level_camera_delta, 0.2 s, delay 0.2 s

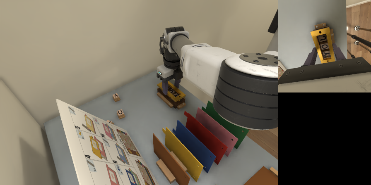R 90 494 523, 0 100 0, 85 0 53, 51. Base. Camera 1350, -6 70 72, 100 8 0

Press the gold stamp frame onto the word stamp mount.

R500511501500500500490
